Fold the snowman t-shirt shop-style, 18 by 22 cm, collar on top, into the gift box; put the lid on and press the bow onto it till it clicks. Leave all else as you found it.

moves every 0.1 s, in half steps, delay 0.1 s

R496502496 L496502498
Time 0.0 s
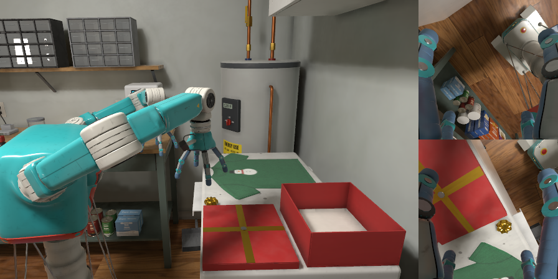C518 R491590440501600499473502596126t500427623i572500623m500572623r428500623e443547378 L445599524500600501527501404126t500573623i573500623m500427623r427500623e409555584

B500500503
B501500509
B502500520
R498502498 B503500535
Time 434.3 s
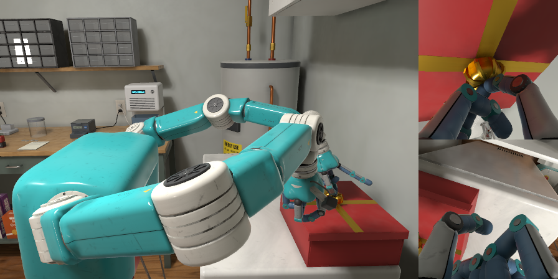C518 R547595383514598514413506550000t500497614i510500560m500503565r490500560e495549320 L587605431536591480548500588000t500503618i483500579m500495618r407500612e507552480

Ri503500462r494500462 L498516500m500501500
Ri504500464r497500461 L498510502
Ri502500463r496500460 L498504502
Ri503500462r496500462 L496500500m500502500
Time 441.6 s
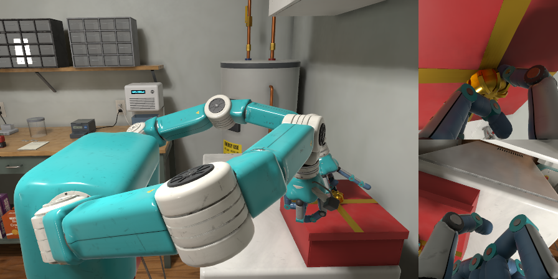C518 R548595383514598514413505550000t500497614i510500560m500503565r490500560e495549320 L587608432534592481548500588036t500523623i483500579m500473625r407500612e507553480

Ri502500462r496500460 L498502500
Ri504500464r494500462
Ri502500463r497500461 L498500500
Ri503500462r496500460 L498502500
Ri504500464r494500462
Ri502500463r497500461
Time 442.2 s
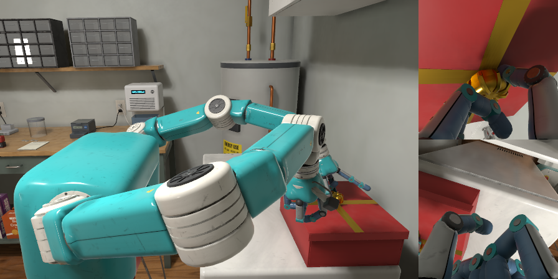C518 R548595383514598514413505550000t500497614i510500560m500503565r490500560e495549320 L587609432534592481548500588036t500523623i483500579m500473625r407500612e507553481

Ri503500462r496500460
Ri504500464r496500462
Ri502500464r495500460
Ri503500462r494500462 Lt500509500m500493500
Ri502500462r496500461 Lt500510500
Ri502500464r496500460 Lt500510500m500492501
Ri501500463r494500462 Lt500512500m500493500
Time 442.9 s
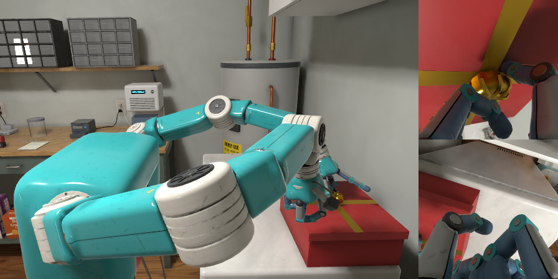C518 R548595383514598514413505550000t500497614i510500560m500503565r490500560e495549320 L587609432534592481548500588051t500532623i483500579m500467625r407500612e508553481

Ri502500462r497500461 Lt500512500m500495499
Ri504500464r496500460 Lt500510500m500496499
Ri501500463r494500462 Lm500496499
Ri502500462r497500461 Lm500495499
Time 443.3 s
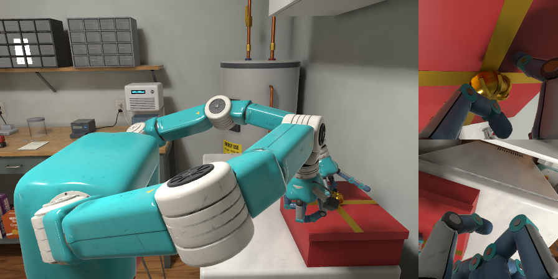C518 R548595383514598514413505550000t500497614i510500560m500503565r490500560e495549320 L587609432534592481548500588069t500544623i483500579m500462625r407500612e507553481

Ri504500464r496500460 Lm500495499
Ri502500463r496500462
Ri502500462r495500460 Lm500498499
Ri504500464r494500462
Ri502500463r496500461
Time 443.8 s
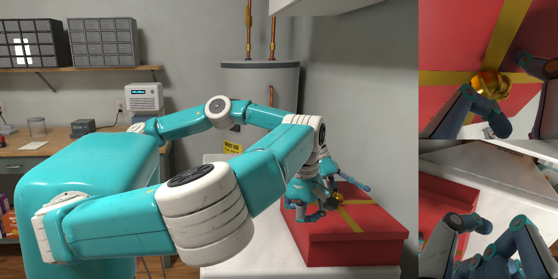C518 R548595383514598514413505550000t500497614i510500560m500503565r490500560e495549320 L587609432534592481548500588074t500545623i483500579m500457623r407500612e507553481

Ri503500462r496500460 L498494500
R494496499i504500464r494500462 L496478500
R488496497500502502500i502500463r497500461 L492458501
R481494496500504502500i503500462r496500460 L481442508502502502500
R477494494498504502500i504500464r494500462 L467438516502504504500
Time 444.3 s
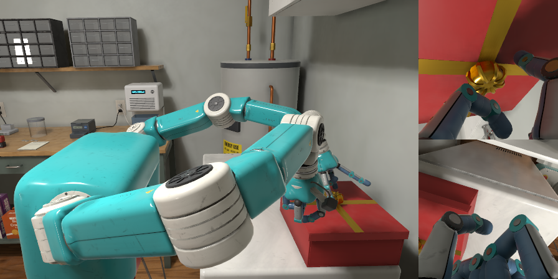C518 R546595383513598514414504551000t500497614i510500560m500503565r490500560e494549319 L586602433533592482549500587074t500545623i483500579m500457623r407500612e506549481

R475492495498504502500i502500464r497500461 L453446527502506504500
R473492495500506502500i503500462r496500460 L441458534505506506500
R475494495i502500462r496500462 L440472541505508506500
R477494494498504500500i502500464r495500460 L440482543505508506500
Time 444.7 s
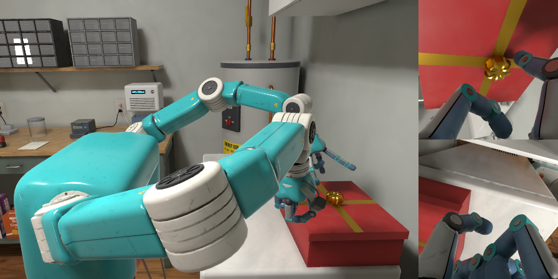C518 R541594382512598513416504554000t500497614i510500560m500503565r490500560e492548316 L574593439529594483553499585074t500545623i483500579m500457623r407500612e501537493

R479494496498504502500i501500463r494500462 L443488548505508508500
R479494496498504502500i502500462r496500461 L444490554505508508500
R479494494500504502500i504500464r496500460 L442492557505508508500
R479494496500504502500i501500463r494500462 L442492559505508508500
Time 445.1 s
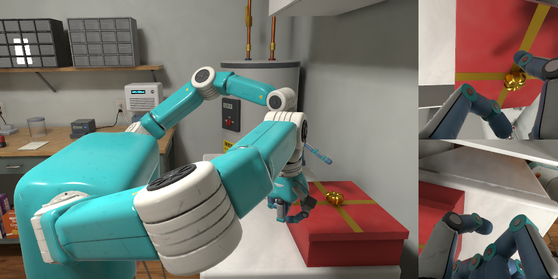C518 R537593380512599511417503556000t500497614i510500560m500503565r490500560e490547315 L562591451524596484558499582074t500545623i483500579m500457623r407500612e495529506

R479494496i502500462r497500461 L442492559505508508500
R479494496498504502500i504500464r496500460 L442496559505508506500e462478554
R481494494i502500463r494500462 L442496559507508505500
R479494494500504500500i502500462r497500461 L442496557507508507500
